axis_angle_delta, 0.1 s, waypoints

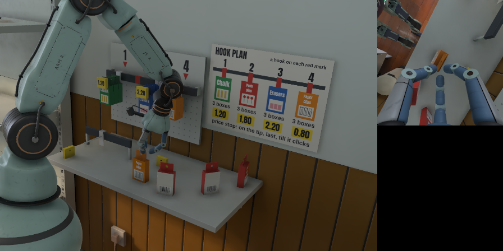R 344 -92 124, -1 33 -94, 100 0 -1, 16, tips 0 -16 147, 14 8 146, -14 8 146. Base. Camera -575 -799 626, 81 48 -34, 53 -85 6

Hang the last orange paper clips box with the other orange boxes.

position: 0.1 0.3 -1.2; rotation: -0.32 -0.01 -0.95 1.0; gripper: 1.7; thumb: 0.0 0.0 0.0; index: 0.0 0.0 0.0; middle: 0.0 0.0 0.0
base: 0.0 0.0 0.0
